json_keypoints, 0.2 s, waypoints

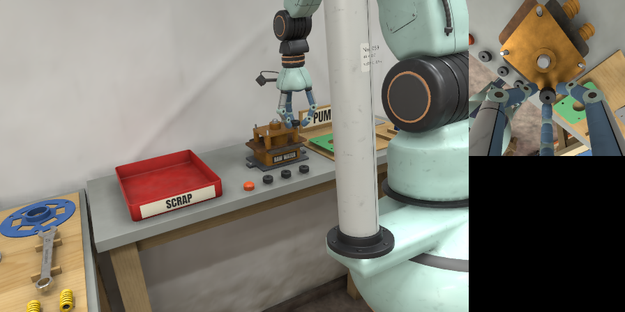R 385 0 111, -1 0 -100, 29 -96 -1, 33, tips 0 -24 146, 21 12 147, -21 13 147. Base. Camera -411 515 408, 86 -35 -38, -41 -91 -9
{"arm": {"points": [385.6, -0.2, 231.2, 377.0, 25.7, 111.4, 392.6, -25.1, 111.1], "thumb": [0.0, -24.4, 146.5], "index": [21.3, 12.5, 146.9], "middle": [-21.2, 12.5, 146.8]}, "base": [0.0, 0.0, 0.000]}

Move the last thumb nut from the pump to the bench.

{"arm": {"points": [385.7, -0.2, 231.4, 390.3, 26.4, 111.4, 379.5, -26.2, 111.4], "thumb": [0.0, -24.3, 146.5], "index": [21.3, 12.4, 147.1], "middle": [-22.4, 12.6, 146.9]}, "base": [0.2, 0.4, 0.000]}
